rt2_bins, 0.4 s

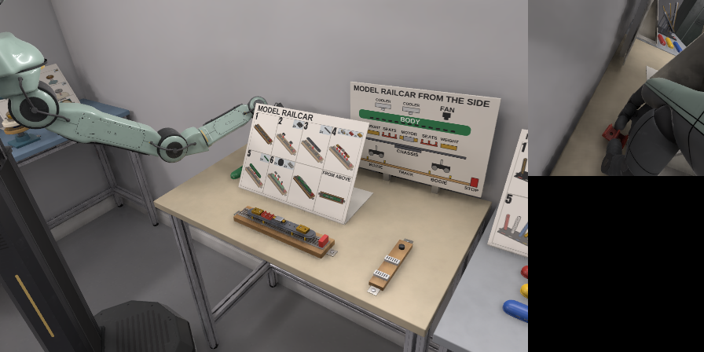R 865 27 10, 24 8 -97, 42 -91 3, 7, tips 22 36 128, 24 73 130, 8 52 82, -13 49 72. Base. Camera 367 -1184 723, 24 83 -51, 93 -34 -12

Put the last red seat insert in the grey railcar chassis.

0 127 129 130 128 128 128 243 128 128 128 128 128 128 128 128 128 128 128 128 128 128 128
